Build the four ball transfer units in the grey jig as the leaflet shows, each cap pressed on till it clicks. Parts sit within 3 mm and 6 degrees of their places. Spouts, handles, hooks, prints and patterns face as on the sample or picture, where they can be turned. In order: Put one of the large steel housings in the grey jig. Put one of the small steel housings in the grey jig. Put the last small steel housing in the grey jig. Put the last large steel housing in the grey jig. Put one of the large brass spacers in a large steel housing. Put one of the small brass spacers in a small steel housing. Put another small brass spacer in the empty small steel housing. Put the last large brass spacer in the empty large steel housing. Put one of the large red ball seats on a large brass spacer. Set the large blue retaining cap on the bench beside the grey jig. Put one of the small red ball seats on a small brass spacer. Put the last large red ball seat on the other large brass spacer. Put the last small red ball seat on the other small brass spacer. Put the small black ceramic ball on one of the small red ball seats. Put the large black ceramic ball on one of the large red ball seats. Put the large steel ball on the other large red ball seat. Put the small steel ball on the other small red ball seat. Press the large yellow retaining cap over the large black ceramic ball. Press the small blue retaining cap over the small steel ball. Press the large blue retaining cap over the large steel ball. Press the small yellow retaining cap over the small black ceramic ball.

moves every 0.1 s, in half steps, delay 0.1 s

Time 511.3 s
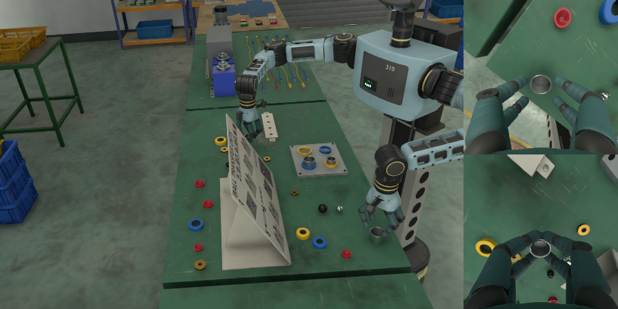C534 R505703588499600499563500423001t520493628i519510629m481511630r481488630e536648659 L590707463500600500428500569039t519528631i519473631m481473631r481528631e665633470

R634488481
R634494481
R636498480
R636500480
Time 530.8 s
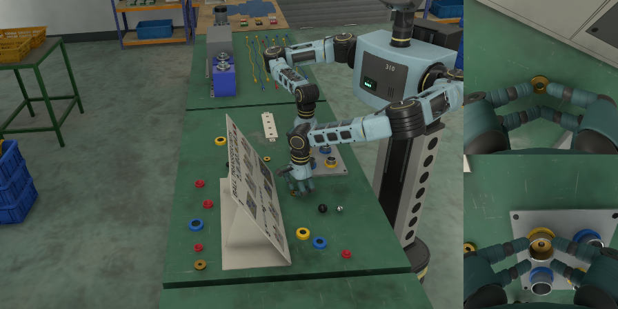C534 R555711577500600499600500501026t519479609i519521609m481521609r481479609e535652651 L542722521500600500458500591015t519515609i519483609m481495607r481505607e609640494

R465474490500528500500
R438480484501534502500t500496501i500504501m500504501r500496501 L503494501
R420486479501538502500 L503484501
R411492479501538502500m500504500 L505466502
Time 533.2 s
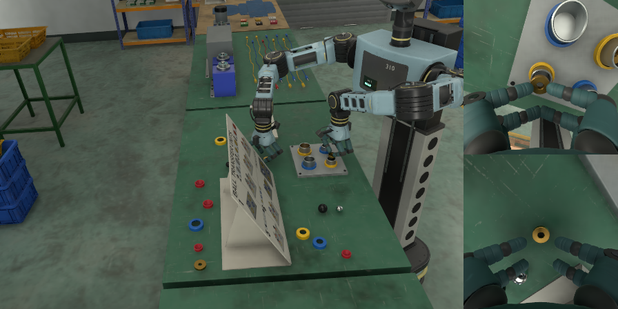C534 R516718567500600500573500432034t519475610i519525610m481525610r481475610e535654641 L580710557500600500459500591015t519514609i519483609m481495607r481505607e612626493

hold
R503506501 L501506502
R502512499 L500512504
R502520499 L500516504
R502520499t500504499i500496499m500496499r500504499 L501516502t500494496i500510494m500506495r500494495
R503518501 L503514501t500498499i500503498m500502499r500498499
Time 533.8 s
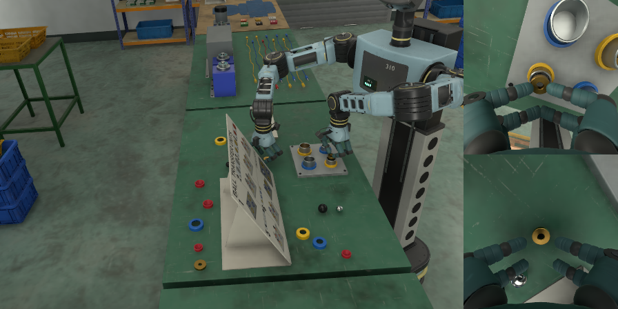C534 R515720567500600500573500432034t519475610i519525610m481525610r481475610e535654641 L580711557500600500459500591015t519514609i519483609m481495607r481505607e611627493

R503512501t500505499i500496499m500496499r500504499 L503510501t500501500i500499500m500499500r500501500
Rt500505500i500495500m500495500r500505500 L503506501t500504500i500496500m500497500r500503500
Rt500505500i500495500m500495500r500505500 Lt500506500i500494500m500495500r500505500
Rt500505500i500495500m500495500r500505500 Lt500510501i500491502m500483501r500517501
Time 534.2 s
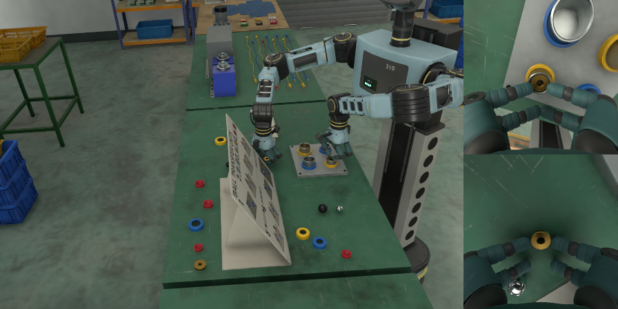C534 R516722567500600500573500432024t519481609i519521609m481521609r481479609e535656641 L580713557500600500459500591017t519516609i519482609m481493608r481507608e611628494

Rt500503500i500495500m500495500r500505500 Lt500507501i500495501
Rt500499500i500501500m500495500r500505500 Lm500487501r500513501
Rm500495500r500505500
Rm500495500r500505500
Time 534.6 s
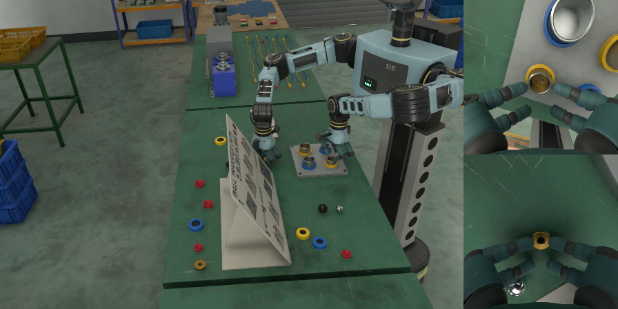C534 R516722567500600500573500432018t519484609i519518610m481515609r481485609e535656641 L580713557500600500459500591033t519524610i519476610m481478609r481522609e611628494

Rm500495500r500505500
Rm500495500r500505500
Rm500495500r500505500
Rm500495500r500505500
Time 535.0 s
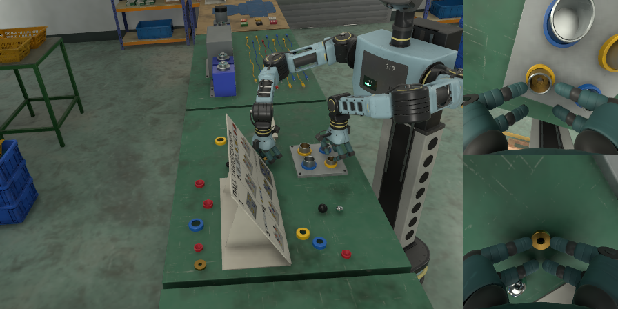C534 R516722567500600500573500432020t519482609i519519609m481509609r481491609e535656641 L580713557500600500459500591033t519525610i519475610m481475609r481525609e611628494

Rt500502499i500497498m500498498r500502498
Rt500504498i500494497m500497497r500503497
hold
Ri500496499
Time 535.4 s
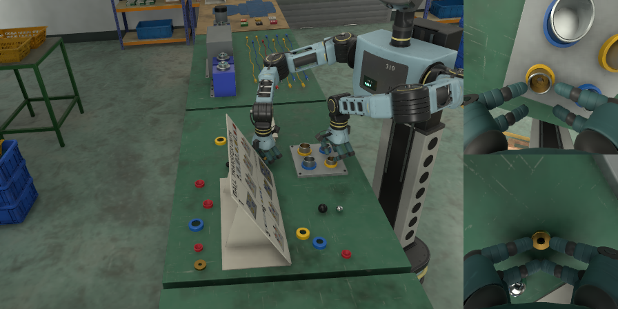C534 R516722567500600500573500432017t519484608i519517608m481506608r481493609e535656641 L580713557500600500459500591033t519525610i519475610m481475609r481525609e611628494

Rm500497498r500503498
Rt500503499i500496498r500504497
Ri500495498m500496497
R502494499500504500500t500504498m500495496r500505496 L502494499
R502484499500508500500i500494497m500494496r500506496 L502484499
R506466499500516500500t500505498i500493496 L501466493
R514446502500524500500 L501450482
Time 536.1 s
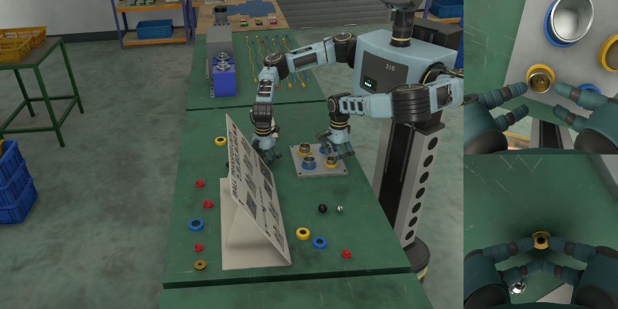C534 R516722567500600500572500430015t519485608i519516608m481506608r481494608e535655641 L580713557500600500459500591033t519525610i519475610m481475609r481525609e611628494

R536432506500530500500t500505497i500491494m500493495r500507495 L499442459
R564428511500534500500 L497444429
R591436516502536499500t500506496i500490494m500492494r500509494e496478526 L494456404e570480446
R612452520502534499500t500507496i500489493m500491494e499484527 L494468389
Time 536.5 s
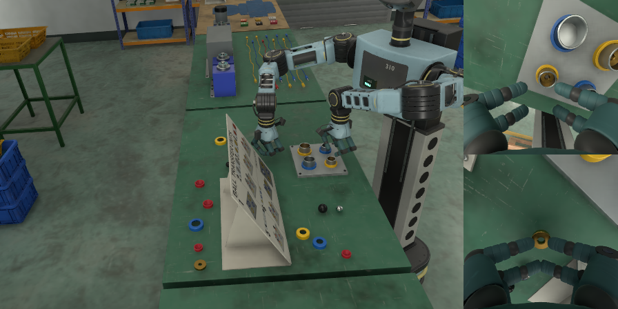C534 R520712568500600500560500420015t519485609i519516608m481505607r481494608e534652643 L579704552500600500459500591033t519525610i519475610m481475609r481525609e617624489

R622470522502534499500e500492520 L494482391499500498500
R627484524502534499500e501502517 L496490403
R630494525501536497500e501506508 L496496423
R630498525501536497500 L496496447
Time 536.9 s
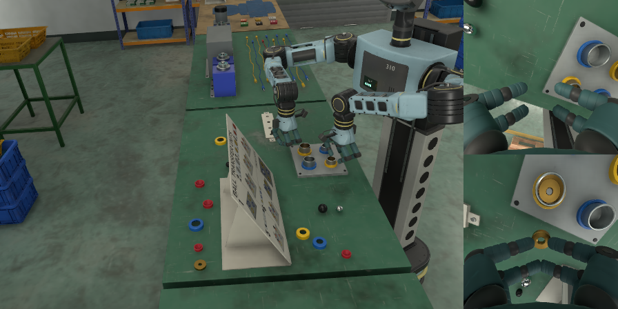C534 R539706571499600500543500410015t519485609i519516608m481505608r481495608e534650648 L578700534500600501459500591033t519525610i519475610m481475609r481525609e629623481

R625502525501534497500 L499498468
R618504523501534497500
R603510519501534497500
R584514517501534497500
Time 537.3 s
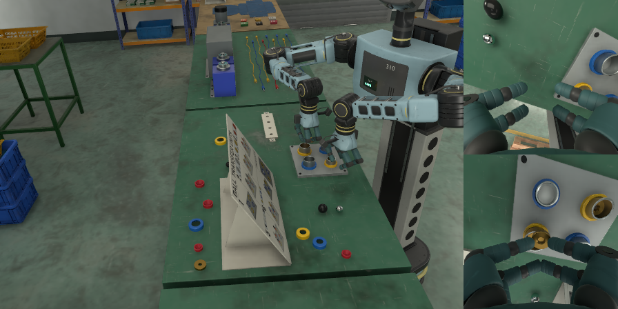C534 R559706575499600500525500403015t519485609i519516608m481505608r481495608e535652647 L578700526500600500459500591033t519525610i519475610m481475609r481525609e633624478

R558516511500532500500
R534516507500524500500
R515514504500516500500
R505510502499508498500
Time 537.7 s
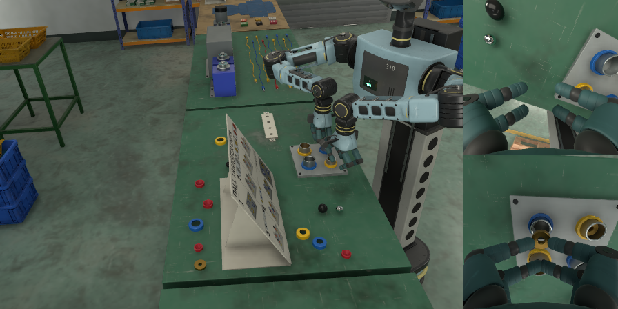C534 R570708577499600500506501400015t519485609i519516608m481505608r481495608e535655644 L578700526500600500459500591033t519525610i519475610m481475609r481525609e633624478

hold
hold
hold
hold
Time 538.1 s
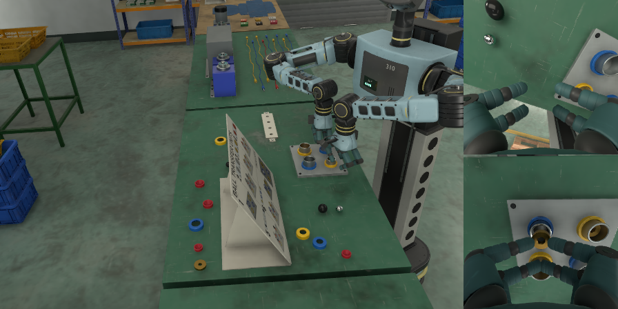C534 R571709577500600500503500400015t519485609i519516608m481505608r481495608e535656644 L578700526500600500459500591033t519525610i519475610m481475609r481525609e633624478

hold
hold
L501498502
R503500501 L499498503
hold
L501500502
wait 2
R503506501
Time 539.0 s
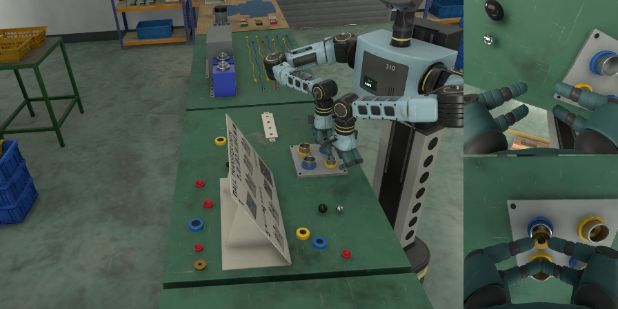C534 R571710577500600500503500400015t519485609i519516608m481505608r481495608e535656644 L577700526500600500459500591033t519525610i519475610m481475609r481525609e633624478

R503512503
R503516503
R503516503t500506496i500491495m500493495r500507495
R501514502t500502498i500497498m500498498r500503498
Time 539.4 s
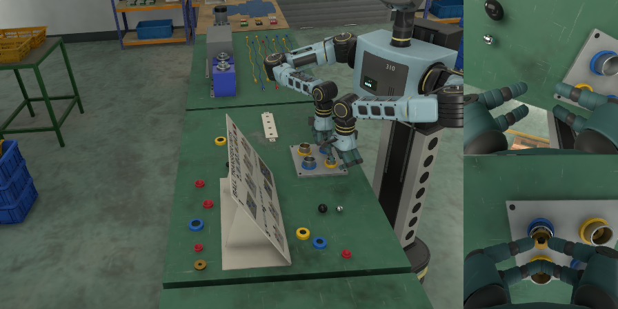C534 R571712577500600500503500400015t519485609i519516608m481505608r481495608e535657645 L577700526500600500459500591033t519525610i519475610m481475609r481525609e633624478

R501510502t500499500i500501500m500501500r500499500
Rt500496500i500503500m500503500r500497500
R503502501t500494501i500506500m500505500r500495500
Rt500490501i500509502m500517500r500483500
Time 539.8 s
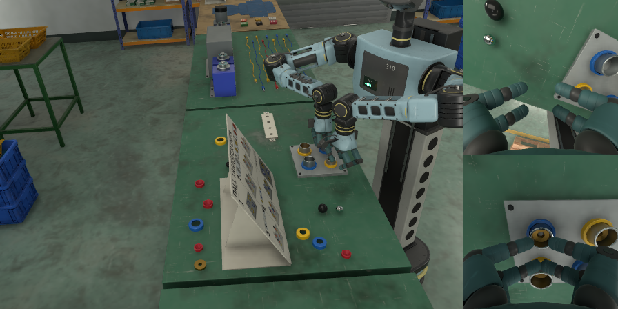C534 R571713577500600500503500400019t519483609i519518608m481508608r481492609e536658645 L577700526500600500459500591033t519525610i519475610m481475609r481525609e633624478

Rt500493501i500506501m500516501r500484501
Rm500513501r500487501
Rt500499500
Ri500501500
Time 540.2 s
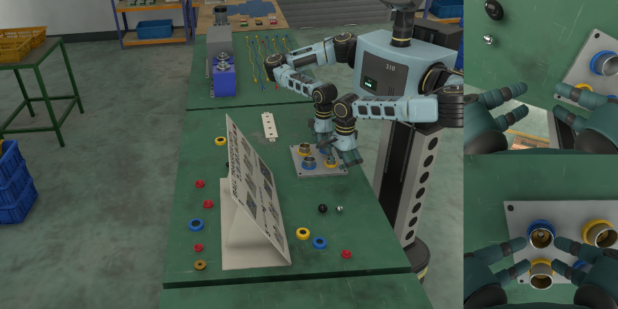C534 R571713577500600500503500400033t519475610i519524610m481523609r481477610e536658645 L577700526500600500459500591033t519525610i519475610m481475609r481525609e633624478

hold
hold
R502488499501492502500t500499501i500502501m500502501r500498501 L503488501500492500500
R503476497501484502500 L502476499501484502500
R506460493500470500500i500501501 L505454496501470502500
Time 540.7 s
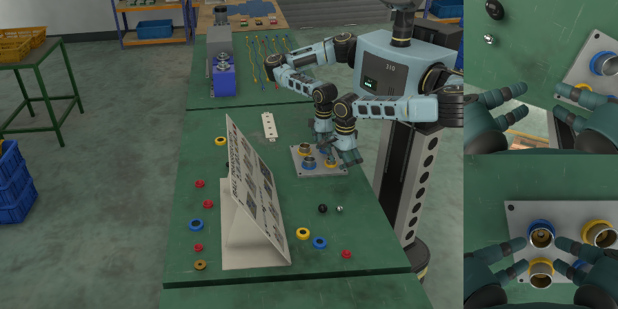C534 R571713577500600500505500400035t519474610i519526610m481525610r481475610e536658645 L577699526500600500457500590033t519525610i519475610m481475609r481525609e633624478

R507448490500462500500 L510440489500462500500t500496499i500503499m500504500r500496500
R507440490500454500500 L521432478500454500500
R508436490500452500500 L532438464500452500500t500499500i500501499m500501500r500499500
R508436488500452500500 L541450451500452500500t500498499i500504498m500504498r500496498
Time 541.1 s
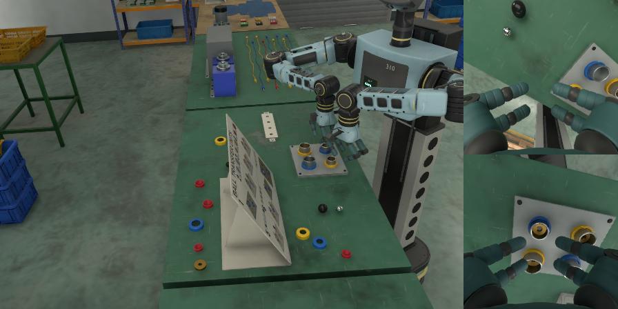C534 R572704576500600500526500404036t519474611i519526611m481526610r481474611e535654642 L579690524500600500439500579028t519522609i519477609m481478609r481522609e637621477

R508434488500452500500 L548464441500452500500t500499500i500501500m500501500r500499500
R508436488500452500500e497462475 L553478437499452498500t500499500
R506436489500452500500 L554488436499452498500
R507436490501452502500 L554494436499452498500
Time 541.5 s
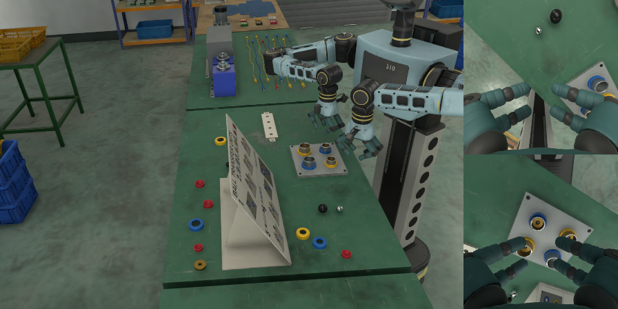C534 R573693573500600500552500415036t519474611i519526611m481526610r481474611e534649639 L587684514499600500419499559026t519521609i519479609m481479609r481521609e650620474

R507436490501452502500 L557498437499452498500
R507436490500452500500e499458478 L561500440499452498500
R508436488500452500500e501446482 L564500443499452498500e585532499
R507436490500452500500e502446484 L566500446500452500500e588536504
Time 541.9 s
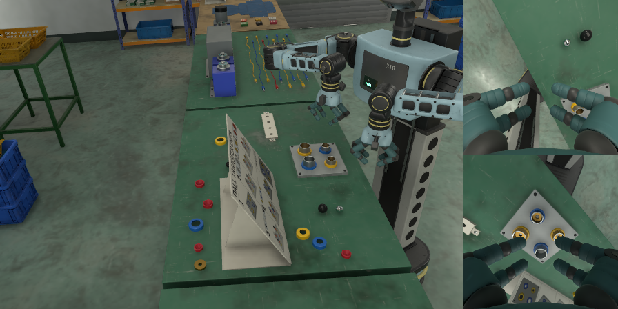C534 R574681571499600500576500435036t519474611i519526611m481526610r481474611e534640634 L597684502500600501405499531026t519521609i519479609m481479609r481521609e668626472

R507438490500454500500e504448485 L569500449500452500500
R506448493500462500500e506452489 L570500451499452498500
R504462494500472500500e504464494 L572500454499452498500
R504478498500484500500e503478497 L572500456499452498500
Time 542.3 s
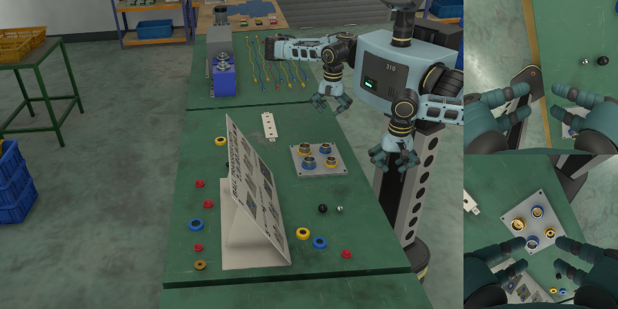C534 R575673569499600500588501453036t519474611i519526611m481526610r481474611e534634632 L607684494499600501400499507026t519521609i519479609m481479609r481521609e679632473

R501490502500492500500e503490497 L575500457499452498500
R501496502 L576500459499452498500
L577500461499452498500
L578500463498450496500
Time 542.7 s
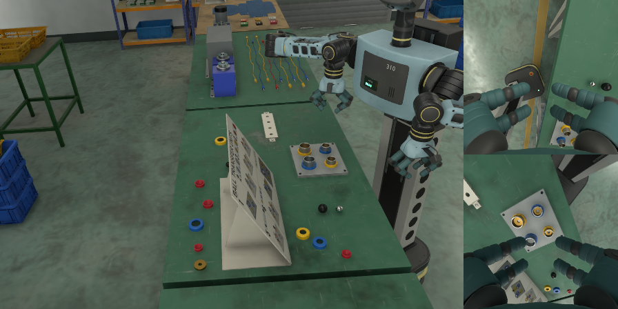C534 R575671569499600500591501458036t519474611i519526611m481526610r481474611e534631632 L619684487499600501402499480026t519521609i519479609m481479609r481521609e693642478

L578500465498450496500
L576500468498452496500
L571500472499454498500e553526549
L558498478499462498500
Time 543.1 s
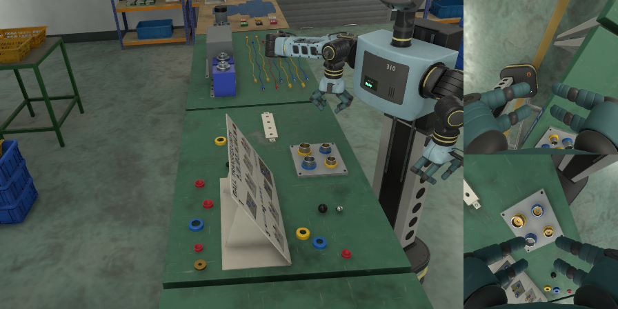C534 R575671569499600500591501457036t519474611i519526611m481526610r481474611e534631632 L632684481499600501412500453026t519521609i519479609m481479609r481521609e704651486

L541498484499470498500
L525498491
hold
hold
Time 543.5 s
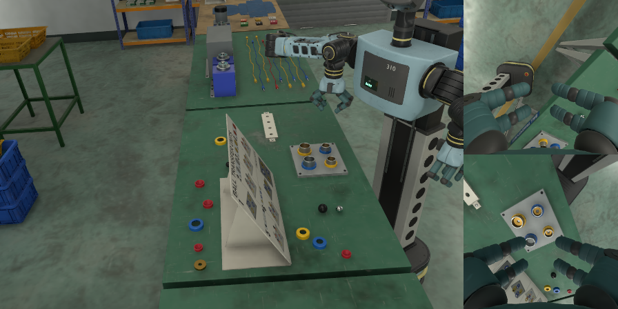C534 R575671569499600500590501457036t519474611i519526611m481526610r481474611e534631632 L638684478499600501420500440026t519521609i519479609m481479609r481521609e710653491

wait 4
R500500504 L500498504
hold
hold
R500498504 L499498503
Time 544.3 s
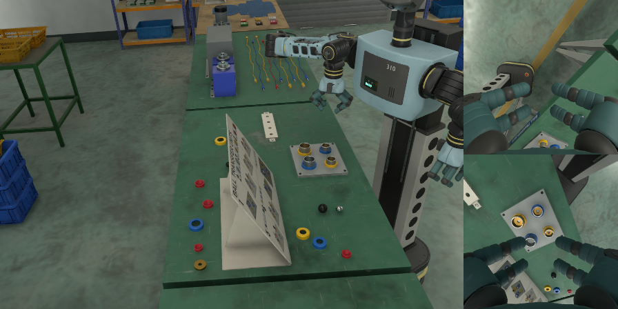C534 R575671569499600500590501457036t519474611i519526611m481526610r481474611e534631632 L639684478500600501420500440026t519521609i519479609m481479609r481521609e710653491

hold
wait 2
B502502498
B508507491
B516514481
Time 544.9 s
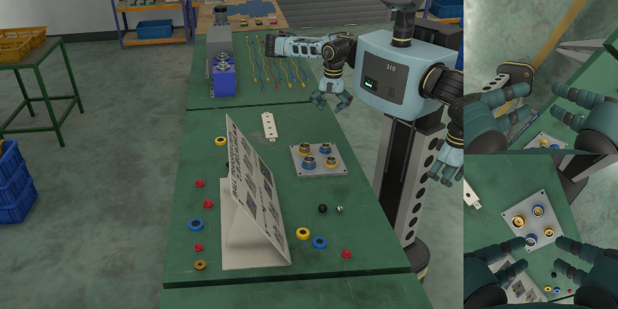C534 R574671569499600500590501457036t519474611i519526611m481526610r481474611e534631632 L638684477500600501420500440026t519521609i519479609m481479609r481521609e709653491

B525522470
B533529460
B540535452
B545540446
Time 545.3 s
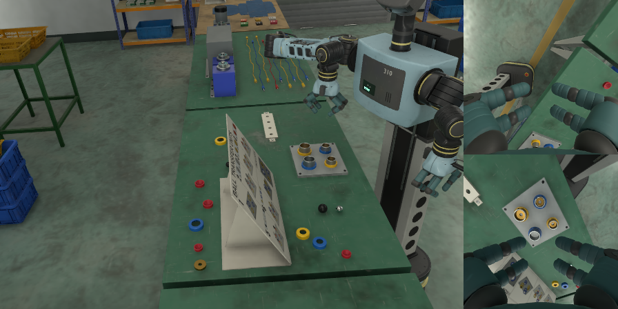C534 R567671562499600500586501449036t519474611i519526611m481526610r481474611e533631629 L622684465500600501415500448026t519521609i519479609m481479609r481521609e697653475

B549543441
B552544438
B554545437
B553544438
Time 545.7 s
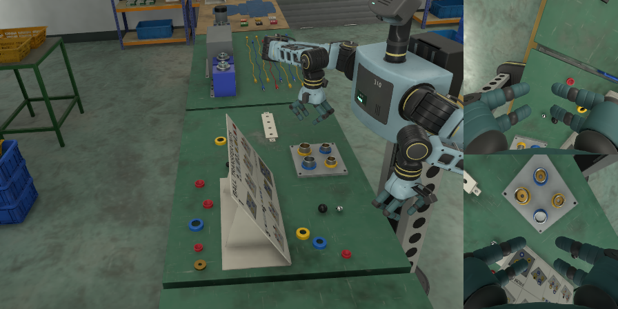C534 R553671550499600500576501435036t519474611i519526611m481526610r481474611e531631623 L590684445500600501407500463026t519521609i519479609m481479609r481521609e666653443

B550542440
L502498505498500501500 B546539445
L505496506 B540535452
B533530460
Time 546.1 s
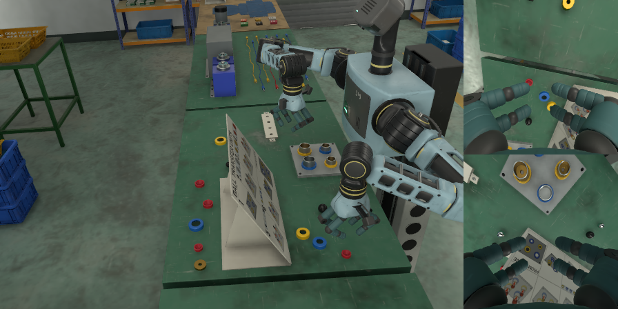C534 R536671542499600500564501423036t519474611i519526611m481526610r481474611e527631617 L555684432500600501402500479026t519521609i519479609m481479609r481521609e629653417

B526523469
B518516478
B509508489
hold
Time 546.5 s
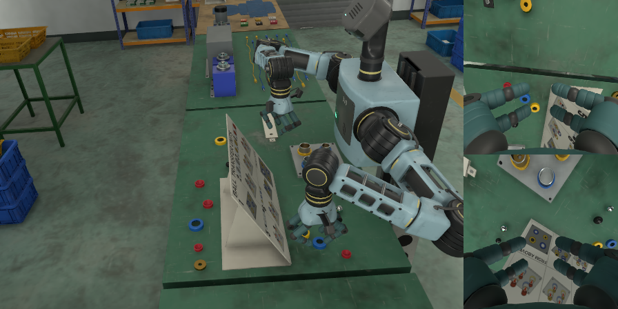C534 R527671539500600500557501418036t519474611i519526611m481526610r481474611e524631614 L537684428500600500401500487026t519521609i519479609m481479609r481521609e607653405

hold
hold
hold
R497502499
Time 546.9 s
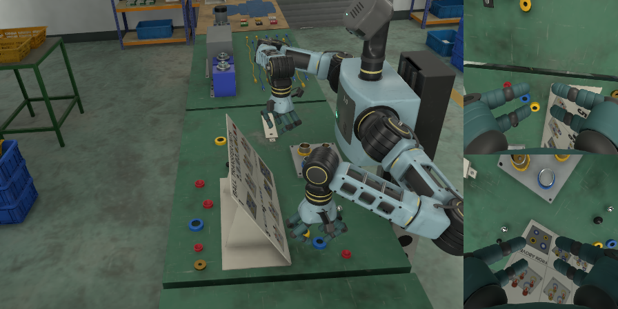C534 R528671540499600500557501418036t519474611i519526611m481526610r481474611e524631614 L538683428500600500401500487026t519521609i519479609m481479609r481521609e606653405

hold
hold
hold
R499496494498494501500t500498502i500502502m500502502r500498502
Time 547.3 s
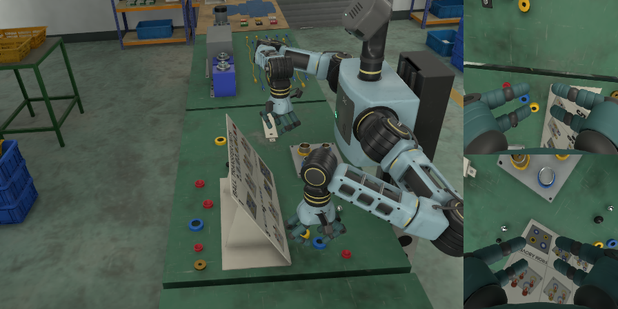C534 R527671539499600500557501418036t519474611i519526611m481526610r481474611e524631614 L537684428500600500401500487026t519521609i519479609m481479609r481521609e606653404

R494492481496486502500
R485486461494476505500
R480480445493468508500
R472472427491464509500
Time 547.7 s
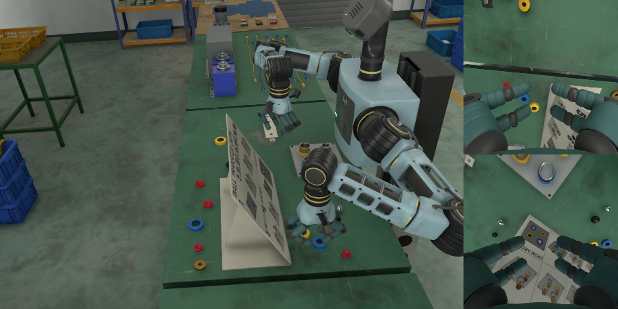C534 R526670535498600498564500423040t519472612i519528612m481528612r481472612e523631612 L537684428500600500401500487026t519521609i519479609m481479609r481521609e606653404

R466466415491462509500
R462460407491462509500
R458458407491460509500
R455454411489460509500
